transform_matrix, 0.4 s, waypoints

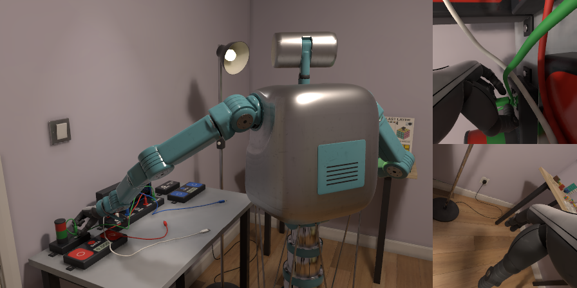R 367 -360 -12, 0 0 -100, 100 0 0, 96, tips 15 -12 123, 21 106 124, 4 106 125. L 383 761 36, -17 74 -66, -95 -31 -10, 11, tips 17 -29 107, 19 -65 108, 7 -44 68. Base. Camera -921 712 657, 90 -37 -23, -38 -92 -1
right matrix: -0.001 1.000 0.000 0.367 1.000 0.001 -0.001 -0.360 -0.001 0.000 -1.000 -0.012; gripper: 0.096; thumb: 0.015 -0.012 0.123; index: 0.021 0.106 0.124; middle: 0.004 0.106 0.125
left matrix: 0.277 -0.945 -0.173 0.383 -0.602 -0.311 0.735 0.761 -0.749 -0.099 -0.655 0.036; gripper: 0.011; thumb: 0.017 -0.029 0.107; index: 0.019 -0.065 0.108; middle: 0.007 -0.044 0.068
base: 0.000 0.000 0.000

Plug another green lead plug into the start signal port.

right matrix: -0.001 1.000 -0.001 0.367 1.000 0.001 -0.001 -0.360 -0.001 -0.001 -1.000 -0.012
left matrix: 0.277 -0.945 -0.173 0.384 -0.602 -0.311 0.735 0.760 -0.749 -0.099 -0.656 0.036; gripper: 0.010; thumb: 0.017 -0.030 0.107; index: 0.018 -0.064 0.108; middle: 0.006 -0.044 0.076
